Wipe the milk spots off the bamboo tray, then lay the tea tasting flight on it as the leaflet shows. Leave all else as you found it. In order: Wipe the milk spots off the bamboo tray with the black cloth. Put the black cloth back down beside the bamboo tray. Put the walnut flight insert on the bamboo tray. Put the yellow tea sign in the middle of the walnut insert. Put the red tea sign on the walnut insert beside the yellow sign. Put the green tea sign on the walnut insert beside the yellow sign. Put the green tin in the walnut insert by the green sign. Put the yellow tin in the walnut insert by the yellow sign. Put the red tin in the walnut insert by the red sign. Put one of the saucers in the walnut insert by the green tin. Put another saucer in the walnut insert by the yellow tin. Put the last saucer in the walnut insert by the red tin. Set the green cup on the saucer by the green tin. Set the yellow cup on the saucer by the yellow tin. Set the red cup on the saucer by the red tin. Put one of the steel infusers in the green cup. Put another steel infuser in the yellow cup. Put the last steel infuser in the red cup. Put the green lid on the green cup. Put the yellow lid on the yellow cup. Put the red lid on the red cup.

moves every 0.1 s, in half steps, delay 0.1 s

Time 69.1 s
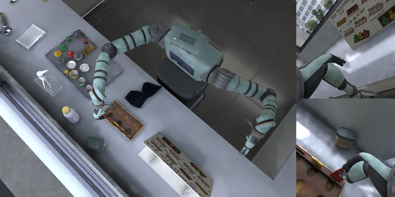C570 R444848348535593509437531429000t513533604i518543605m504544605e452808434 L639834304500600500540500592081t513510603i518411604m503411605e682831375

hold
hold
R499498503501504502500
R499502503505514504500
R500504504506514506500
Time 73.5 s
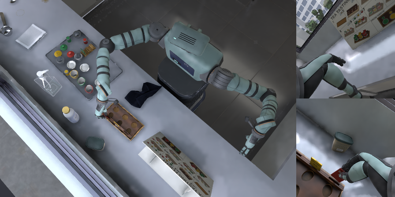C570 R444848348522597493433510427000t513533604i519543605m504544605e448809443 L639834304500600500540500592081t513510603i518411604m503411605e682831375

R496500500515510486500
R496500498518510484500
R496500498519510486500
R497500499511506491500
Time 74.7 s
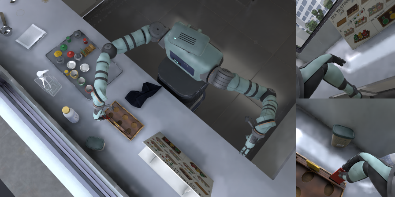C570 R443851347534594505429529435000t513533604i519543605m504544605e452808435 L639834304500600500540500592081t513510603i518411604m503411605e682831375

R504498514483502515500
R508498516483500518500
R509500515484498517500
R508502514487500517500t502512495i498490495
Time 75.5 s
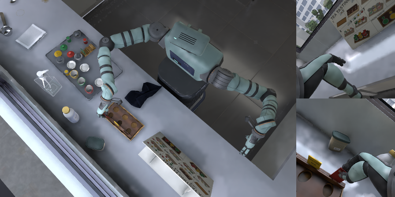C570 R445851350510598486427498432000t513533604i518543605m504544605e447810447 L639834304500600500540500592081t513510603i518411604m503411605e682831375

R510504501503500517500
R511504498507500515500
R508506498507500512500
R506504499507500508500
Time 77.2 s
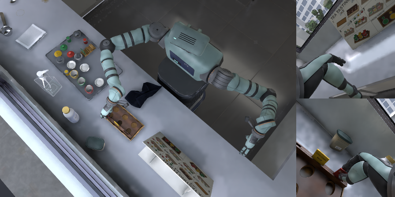C570 R447853349494599491428489432004t512529604i518544605m504547605e448810443 L639834304500600500540500592081t513510603i518411604m503411605e682831375

Ri500503500m500502500
Rt500495500i499507500m500507500
Rt500493500i499509500m500509500
R499490503
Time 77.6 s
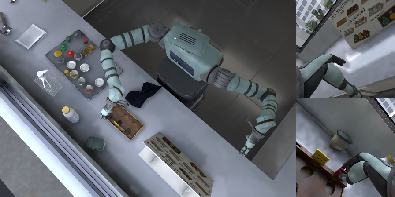C570 R447853349494599491428489432006t513529604i519548605m504548605e448810443 L639834304500600500540500592081t513510603i518411604m503411605e682831375

R499476503
R500466504
R502462503
R497466511
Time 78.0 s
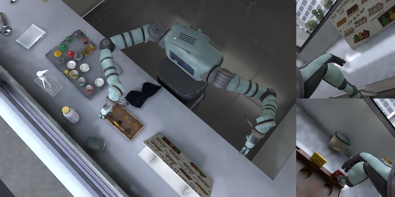C570 R447850349494599491428489432021t512523604i518556605m504556605e448808443 L639834304500600500540500592081t513510603i518411604m503411605e682831375

R489470525
R478480548502500499500
R467490574
R462496588502500499500t500503500i500496500m500496500e484488585
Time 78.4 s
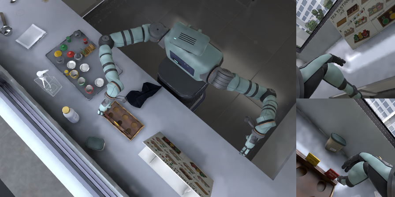C570 R445844355494599491428489431021t512523604i518556605m504557605e447805448 L639834304500600500540500592081t513510603i518411604m503411605e682831375

R459498595503498498500i500498500m500498500e489484593
R459498598t500501500i500499500m500498500
R459500598503500498500t500501500i500499500m500499500
R458500596503500498500t501507499i499495499m500497499
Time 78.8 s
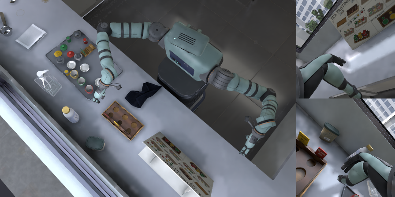C570 R436844374495600492428491431017t513525604i518554605m504554605e444802469 L639834304500600500540500592081t513510603i518411604m503411605e682831375

R458500596503500498500t500499500i499500500m500499500
R459500598502500496500t500505499i500497499m500497499
R458498596503500498500t500498501i500501501m500500501
R459498595503500498500t500499501
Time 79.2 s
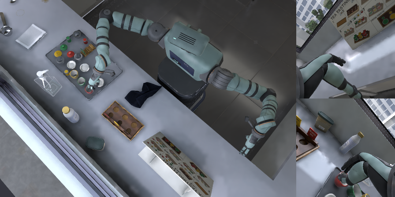C570 R427844395496600494428493431013t513527604i517552605m504552605e448798489 L639834304500600500540500592081t513510603i518411604m503411605e682831375

R459500595
R459500595503500498500
R459498595503498498500
R459498595
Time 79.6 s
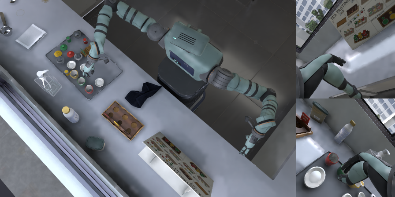C570 R418845416497600496429495430014t513526605i517552606m504552606e456792505 L639834304500600500540500592081t513510603i518411604m503411605e682831375

R459498595503500498500
R459500595
R459500595
R459498595503500498500
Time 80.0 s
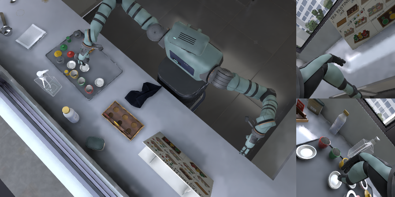C570 R409845437499600497429497430014t513526605i517552606m504552606e465786515 L639834304500600500540500592081t513510603i518411604m503411605e682831375

R459498595
R462500588503498501500
R468500575503498501500
R476498557
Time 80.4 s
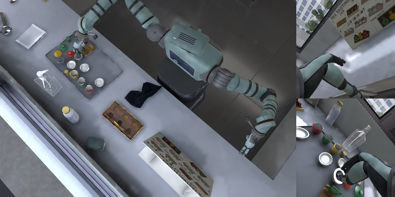C570 R401845455500600498429499430014t513526605i517552606m504552606e471782519 L639834304500600500540500592081t513510603i518411604m503411605e682831375

R486498539502500499500
R493498523
hold
hold
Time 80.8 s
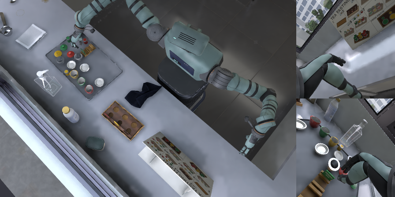C570 R396846466500600499430500429014t513526605i517552606m504552606e471782520 L639833304500600500540500592081t513510603i518411604m503411605e682831375

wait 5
R503498501
hold
hold
hold
R509504495
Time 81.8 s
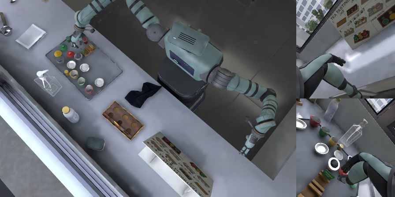C570 R396846466500600500430500429014t513526605i517552606m504552606e471782520 L639834304500600500540500592081t513510603i518411604m503411605e682831375

R516512488e500506504
R519522486501502502500
R519530486
R512534493
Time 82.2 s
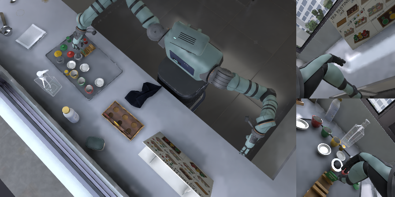C570 R398849464500600500429500430014t513526605i517552606m504552606e472783520 L639833304500600500540500592081t513510603i518411604m503411605e682831375

R503534498t500501500i500499500m500498500
R501528502t500506499i500496499m500497499
R501518502t500502500i500498500m500498500
R503506501
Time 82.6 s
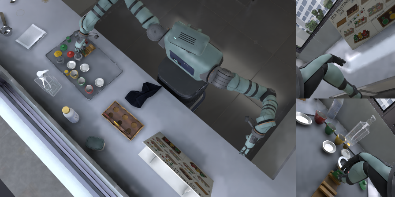C570 R400856462500600500429500430013t513526605i517552606m504552606e470784519 L639834304500600500540500592081t513510603i518411604m503411605e682831375

hold
hold
Rt500503500i500496500m500496499
Rt500505500i500494500m500494499
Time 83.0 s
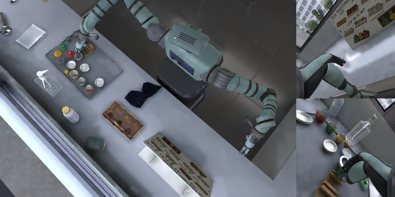C570 R400858462500600500429500430009t513528605i517550606m504550606e470784519 L639834304500600500540500592081t513510603i518411604m503411605e682831375

R501498502t500505500i500494500
Rt500505500i500494500m500495500
Rt500502499i500497499m499500500
Rt501507498i500495498m500499499
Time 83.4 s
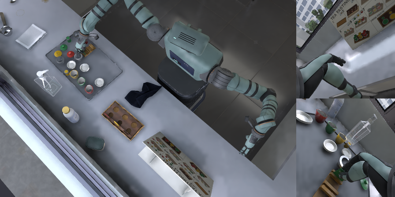C570 R400858462500600500429500430001t513532605i518545606m504545605e470784519 L639834304500600500540500592081t513510603i518411604m503411605e682831375

Rt501513495i499492496m500497498
Rt502517493i499492496m501496498
Ri499493496
R501494502t502518493i500491496m500495498
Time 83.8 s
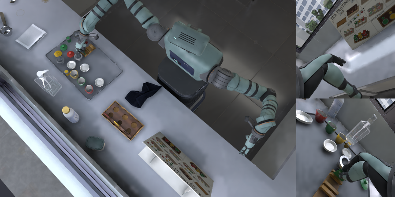C570 R400858462500600500429500430000t513532605i517542605m503544605e470784519 L639834304500600500540500592081t513510603i518411604m503411605e682831375

R501480502
R503464498
R512458481502500499500
R523460460502498496500
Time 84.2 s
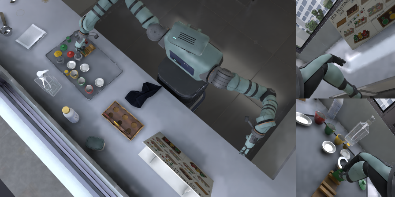C570 R400855463500600500429500430000t513532605i518542605m503543605e471783520 L638833304500600500540500592081t513510603i518411604m503411605e682831375

R535472434501498495500
R544484415500500493500i498494497
R548490405500500493500
R550492404500500493500
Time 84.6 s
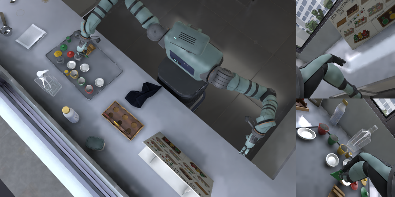C570 R407848449503600502429503429000t510532605i518540605m503544605e469784518 L639834304500600500540500592081t513510603i518411604m503411605e682831375

R551492406502500492500t506518493
R551492406502500492500
R551492403500498493500
R552492405500498493500
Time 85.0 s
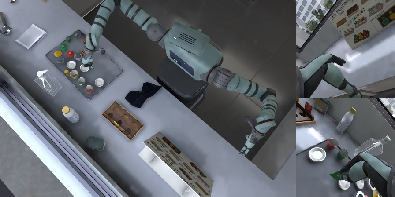C570 R418847428509600503430509430000t511532605i517541605m503544605e460790510 L639834304500600500540500592081t513510603i518411604m503411605e682831375

R551492406500500493500
R550492404500500493500e460524419
R550492404500500493500
R551490406500500493500
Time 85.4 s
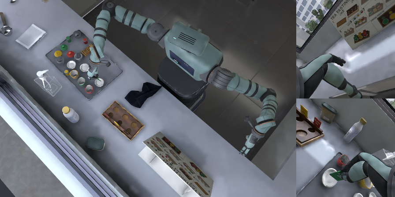C570 R429846406515599504431513429000t511532605i517541605m503544605e450796495 L639834304500600500540500592081t513510603i518411604m503411605e682831375

R551492406500500493500
R551492406500498493500
R551492406500498493500
R549494407500500493500
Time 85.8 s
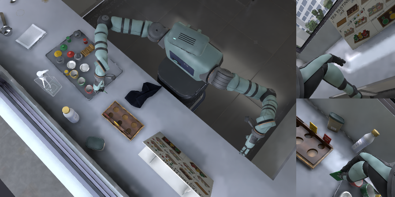C570 R440845385520598506432518429000t511532605i517541605m503544605e445800474 L639834304500600500540500592081t513510603i518411604m503411605e682831375

R549492407500500493500
R551492406500500493500t506519493i500495498
R552492408500500493500
R549492407500500496500
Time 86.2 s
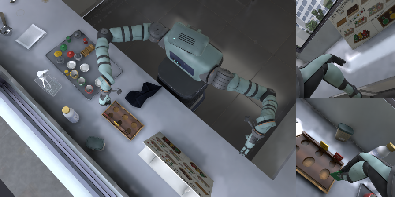C570 R450844366525596507433523429000t511532605i517541605m503544605e446801452 L639834304500600500540500592081t513510603i518411604m503411605e682831375

R549492407499500494500
R549494407500500493500
R549494407500500493500
R547496411499500494500
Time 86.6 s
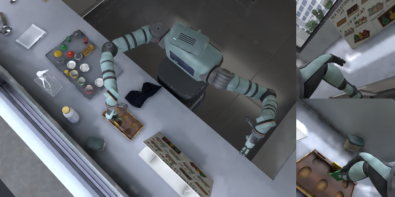C570 R462843343531595510435529430000t511532605i517541605m503544605e455801429 L639834304500600500540500592081t513510603i518411604m503411605e682831375

R539506422497500495500
R531516439498500497500
R517522466
R505522490497500499500
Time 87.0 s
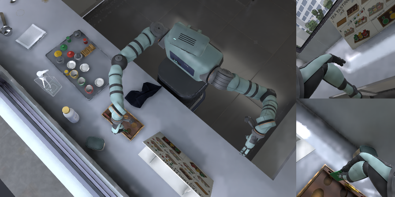C570 R471844326535593510436532430000t512532605i517541605m503544605e469803412 L639834304500600500540500592081t513510603i518411604m503411605e682831375

R498514501
hold
hold
hold
